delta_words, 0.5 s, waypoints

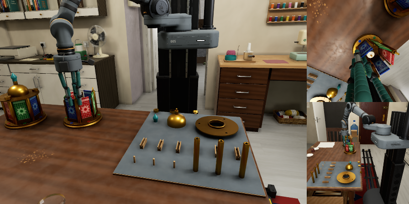R -342 308 805, 0 100 0, -93 0 37, 26. Base. Camera 430, -1 37 93, 100 4 0

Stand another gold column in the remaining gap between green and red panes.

R right 19 up 71 near 13 cw 1 B500500500
